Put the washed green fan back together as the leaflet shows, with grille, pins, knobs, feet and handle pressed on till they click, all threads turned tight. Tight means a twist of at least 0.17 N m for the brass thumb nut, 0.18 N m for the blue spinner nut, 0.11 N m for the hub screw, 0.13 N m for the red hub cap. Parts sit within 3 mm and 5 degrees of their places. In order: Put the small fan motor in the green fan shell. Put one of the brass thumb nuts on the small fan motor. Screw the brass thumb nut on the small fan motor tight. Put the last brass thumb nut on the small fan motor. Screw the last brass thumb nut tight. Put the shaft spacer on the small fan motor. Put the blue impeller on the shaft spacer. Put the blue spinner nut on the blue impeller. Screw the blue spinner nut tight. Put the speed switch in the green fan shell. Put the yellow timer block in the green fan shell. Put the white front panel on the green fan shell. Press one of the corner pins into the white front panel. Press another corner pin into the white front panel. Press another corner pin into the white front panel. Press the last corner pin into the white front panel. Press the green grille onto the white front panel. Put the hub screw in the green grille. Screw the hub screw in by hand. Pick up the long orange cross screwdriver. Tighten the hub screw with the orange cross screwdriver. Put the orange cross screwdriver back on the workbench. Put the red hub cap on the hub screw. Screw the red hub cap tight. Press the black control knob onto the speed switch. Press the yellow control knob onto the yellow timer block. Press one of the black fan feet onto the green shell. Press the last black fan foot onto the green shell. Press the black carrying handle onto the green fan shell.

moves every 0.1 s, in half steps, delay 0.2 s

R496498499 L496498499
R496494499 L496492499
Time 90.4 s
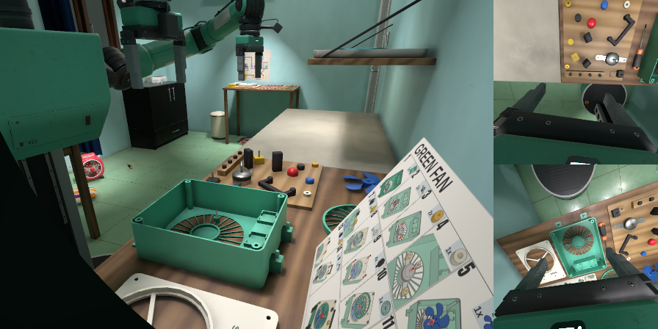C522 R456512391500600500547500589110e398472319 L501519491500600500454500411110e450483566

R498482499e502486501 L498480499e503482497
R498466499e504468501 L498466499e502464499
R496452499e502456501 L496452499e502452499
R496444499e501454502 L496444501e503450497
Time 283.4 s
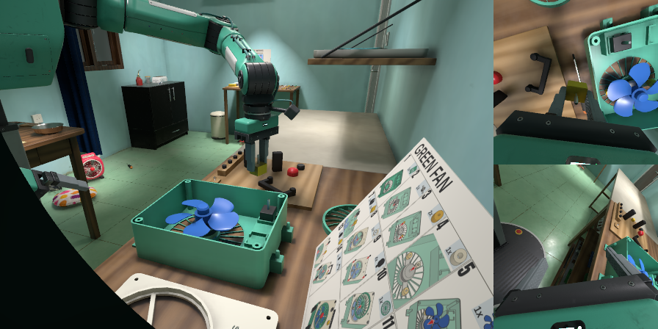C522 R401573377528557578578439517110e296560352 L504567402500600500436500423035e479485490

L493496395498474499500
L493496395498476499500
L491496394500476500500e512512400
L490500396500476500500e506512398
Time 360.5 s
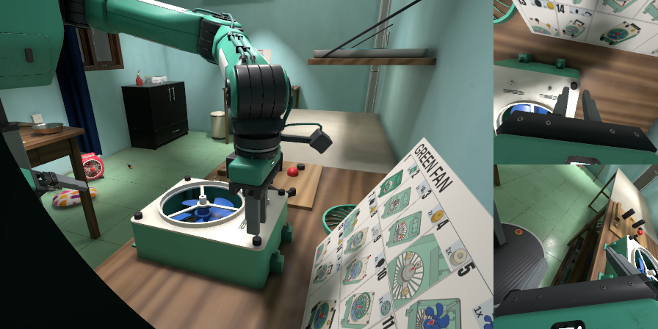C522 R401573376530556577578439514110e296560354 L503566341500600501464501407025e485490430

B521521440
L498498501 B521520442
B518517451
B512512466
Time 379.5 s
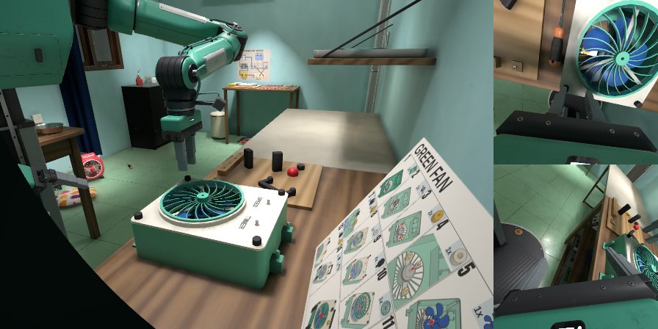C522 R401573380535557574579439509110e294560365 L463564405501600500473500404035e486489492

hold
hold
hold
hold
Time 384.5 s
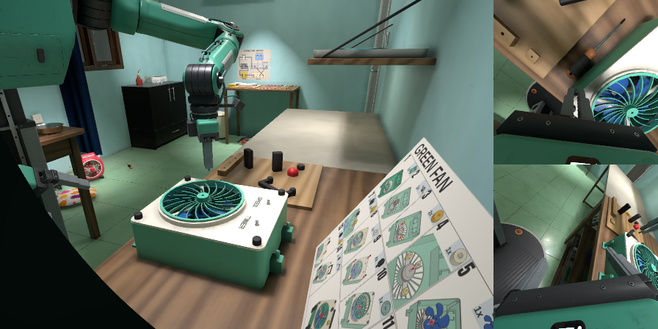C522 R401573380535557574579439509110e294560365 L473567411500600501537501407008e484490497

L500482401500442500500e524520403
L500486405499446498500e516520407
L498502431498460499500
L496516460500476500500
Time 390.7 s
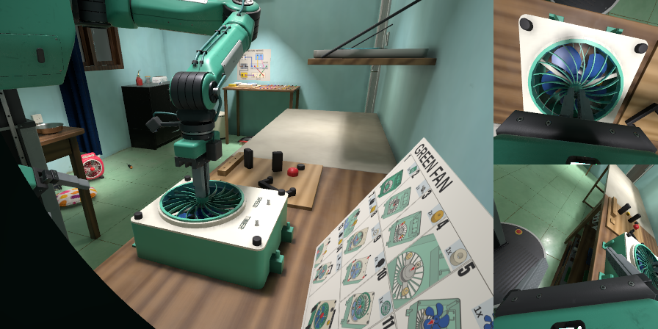C522 R401573380535557574579439509110e294560366 L474570381500600500551500586008e494476463

L498498501502606501500
L498498499500600500500
L498498501500564500500
hold
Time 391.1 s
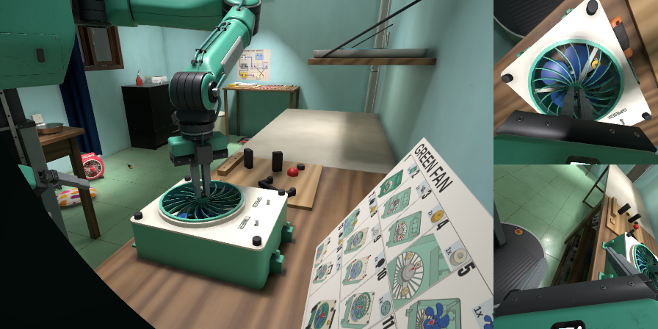C522 R401573380535557574579439509110e294560366 L474570381500600501597500526008e495473461

hold
L498498499500500500500
hold
L498498499500500500510
hold
L498498499500494500500
L498498499500456500500e500504500
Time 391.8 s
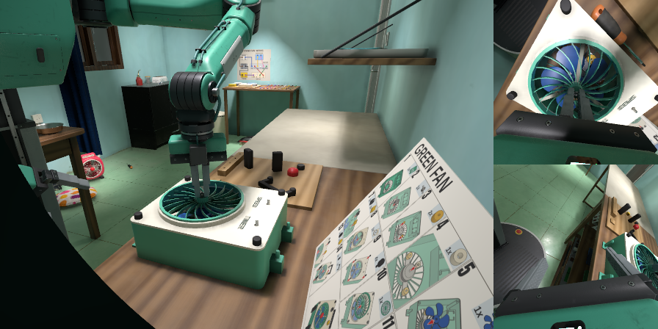C522 R401573380535557574579439509110e294560366 L474570381500600501599500516008e495472460

L498498501500416500500
L498498501500396500500
L498498501498394499500e498514508
L498500499500394500500
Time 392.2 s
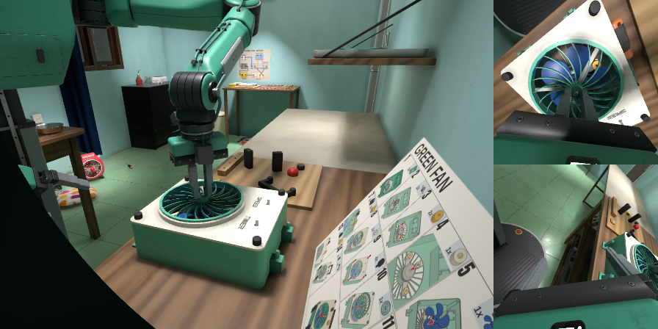C522 R401573380535557574579439509110e294560366 L474570381500600501578500562018e494475462

L498498499500392500500
L498500499500392500500e498514506
L498498501500394500500
L498498499500394500500
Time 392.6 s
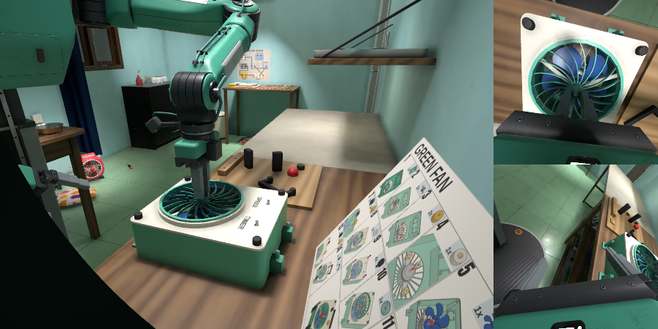C522 R401573380535557574579439509110e294560366 L474570381499600500511500599018e494478463

L498498499500394500500
L498498501500394500500e497518505
L498498501500394500500
L498498499500392500500
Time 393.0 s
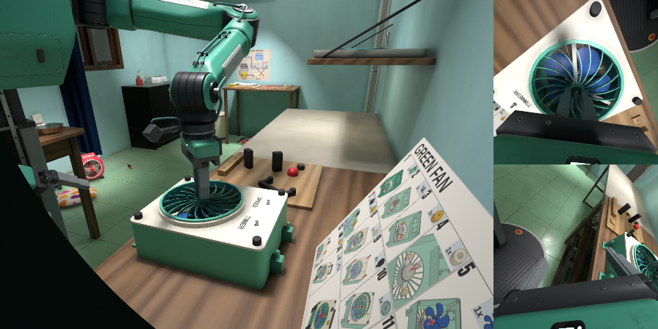C522 R401573380535557574579439509110e294560366 L474570381499600500438500578018e493481465

L498498499500392500500e497516505
L498498499500392500500
L498498499500394500500
L498500501500394500500e496518507
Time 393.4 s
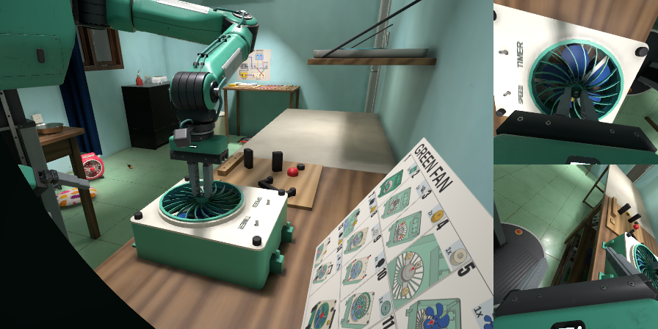C522 R401573380535557574579439509110e294560366 L474570381500600500401500510018e492485467

L498498499500394500500
L498498499500394500500
L498498499500392500500e494520507
L498498501500392500500
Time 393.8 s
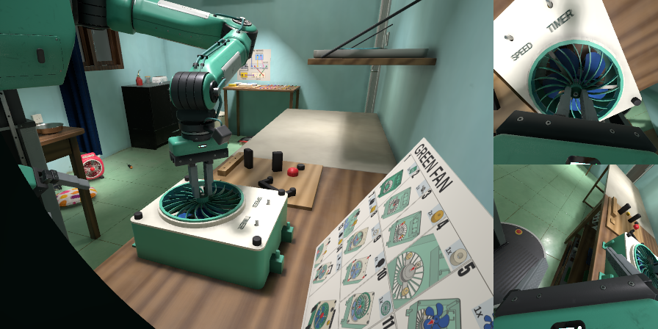C522 R401573380535557574579439509110e294560366 L474570381500600500429500429018e491490468

L498498501498394499500e495516505
L498500501498394499500
L498498499500394500500
L498498499500394500500e493520502
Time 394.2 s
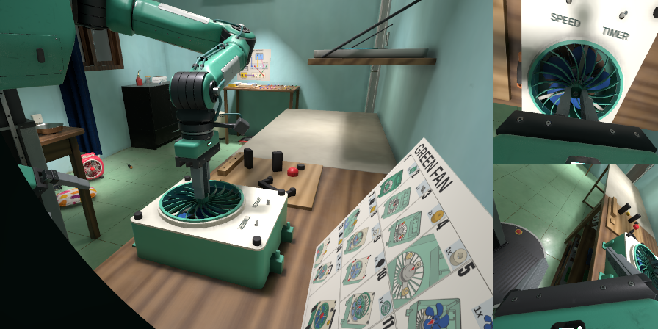C522 R401573380535557574579439509110e294560366 L474570381500600500501500400018e490493470

L500498500500392500500
L498498499500392500500
L498498501500400500500e493518502
L498498501498438499500
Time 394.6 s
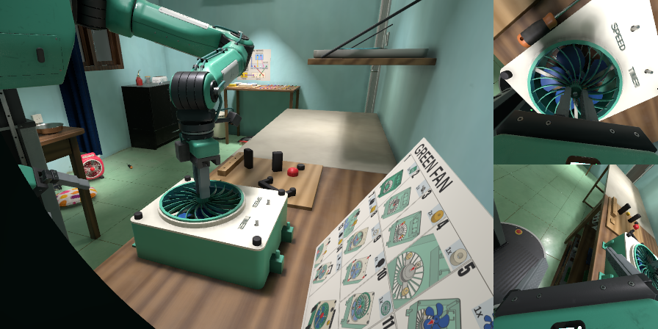C522 R401573380535557574579439509110e294560366 L474570381500600501565500424018e488498471

hold
L498500499500496500500
L498498499500500500482
hold
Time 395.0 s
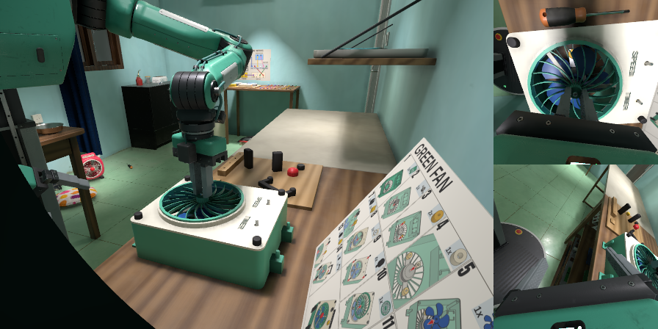C522 R401573380535557574579439509110e294560366 L474570381500600500583500445018e488499471

hold
L498498499
L498498499500508500500
L498498499500544500500
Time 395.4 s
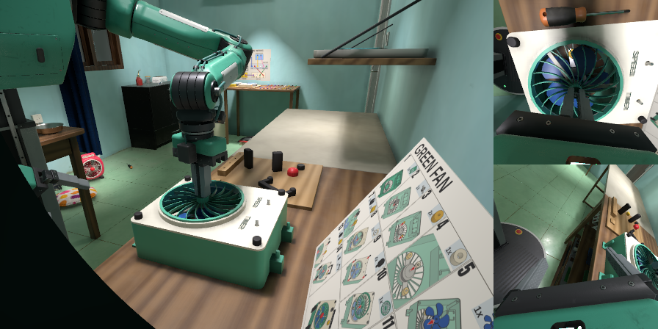C522 R401573380535557574579439509110e294560366 L474570381500600500583500444008e488499472

L498498499501584498500
L498498499501602498500e510476492
L498498499500606500500
L498498499500606500500
